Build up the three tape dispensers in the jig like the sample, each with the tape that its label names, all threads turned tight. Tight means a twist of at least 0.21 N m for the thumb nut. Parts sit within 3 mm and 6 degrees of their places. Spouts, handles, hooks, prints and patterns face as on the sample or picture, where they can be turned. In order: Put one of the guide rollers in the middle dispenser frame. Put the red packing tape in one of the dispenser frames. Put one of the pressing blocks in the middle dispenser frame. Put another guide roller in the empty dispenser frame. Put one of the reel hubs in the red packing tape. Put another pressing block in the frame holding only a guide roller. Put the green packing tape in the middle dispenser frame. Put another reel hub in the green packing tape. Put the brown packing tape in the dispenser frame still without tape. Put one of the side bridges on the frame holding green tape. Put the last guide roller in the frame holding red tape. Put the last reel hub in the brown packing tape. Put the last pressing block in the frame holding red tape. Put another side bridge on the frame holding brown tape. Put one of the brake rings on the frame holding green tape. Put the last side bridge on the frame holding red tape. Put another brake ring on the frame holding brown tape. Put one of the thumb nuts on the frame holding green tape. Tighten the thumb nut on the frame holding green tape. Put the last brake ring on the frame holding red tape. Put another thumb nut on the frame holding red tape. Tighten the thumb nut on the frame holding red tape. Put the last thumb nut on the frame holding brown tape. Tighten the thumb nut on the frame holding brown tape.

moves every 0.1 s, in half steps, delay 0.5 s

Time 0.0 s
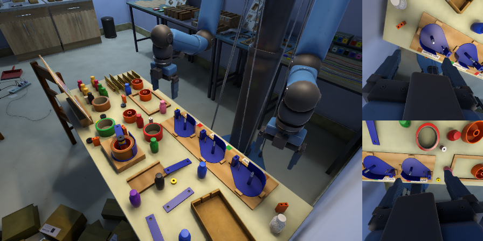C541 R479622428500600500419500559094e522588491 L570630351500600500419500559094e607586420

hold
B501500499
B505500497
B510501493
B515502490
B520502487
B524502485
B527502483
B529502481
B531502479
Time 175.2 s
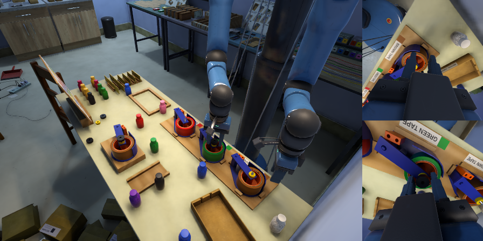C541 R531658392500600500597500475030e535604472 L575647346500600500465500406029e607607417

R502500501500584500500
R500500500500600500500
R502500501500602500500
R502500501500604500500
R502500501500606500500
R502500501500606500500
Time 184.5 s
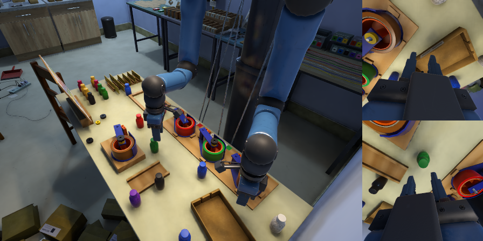C541 R471651396499600500508500600037e502614467 L546656331500600500465500406029e578615402

R405498551498478512500
R404500553498478512500
R404500553498478512500
R405500551498478509500
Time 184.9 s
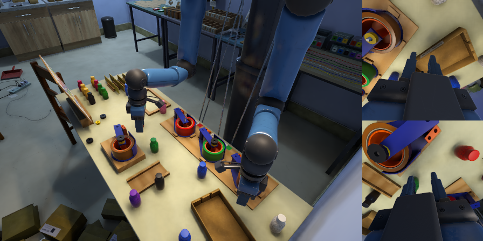C541 R450651408492600499491500600037e500614470 L546655331500600500465500406029e578615402

R405502551499478507500
R405508551500476503500
R409518550502474501500
R414530548500474503500
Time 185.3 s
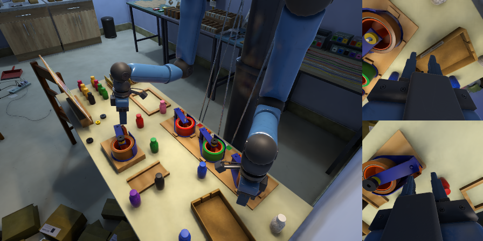C541 R429651420485599495474501596037e497614472 L546656331500600500465500406029e578615402

R426546542499476502500
R441560534500476500500
R465560520502482501500
R485548508500490503500
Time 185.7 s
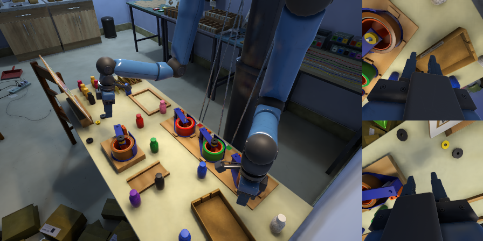C541 R408652431483598491457500590037e488613471 L546656331500600500465500406029e578615402

R496526502
R500508500500498500500
hold
hold
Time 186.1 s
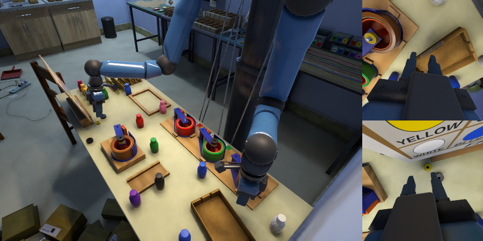C541 R392662441485598488440501580037e477610472 L546655331500600500465500406029e578615402

R500514500
R500528500
R500530500
R500528500
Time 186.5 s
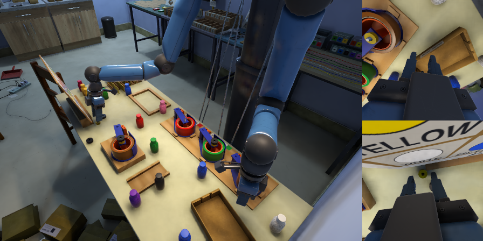C541 R390669442485598487436500577037e475609472 L546656331500600500465500406029e578615402

R500516500
hold
hold
R502500501500500500463
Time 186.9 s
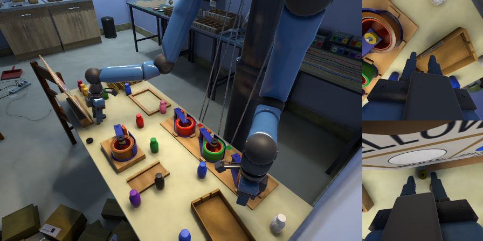C541 R390672442485598487436500577037e475609472 L546656331500600500465500406029e578615402

hold
hold
hold
hold
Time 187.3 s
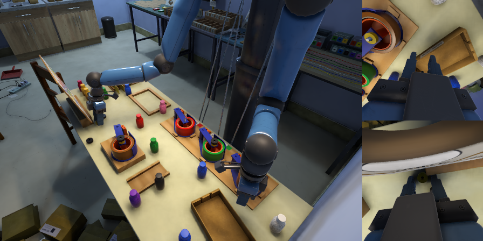C541 R390676442485598487436500577037e475609472 L546656331500600500465500406029e578615402

hold
hold
hold
R500476500
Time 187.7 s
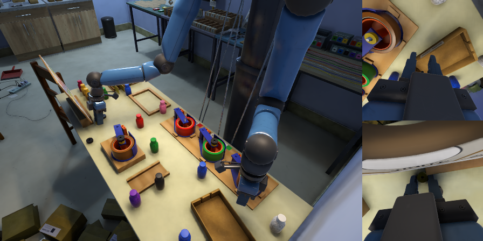C541 R390676442485598487436500577022e475609472 L546656331500600500465500406029e578615402

R503448500500496500500
R518426497500488500500
R536416494500478500500
R562424491500470500500
R583440491501466498500
R597460490501466498500
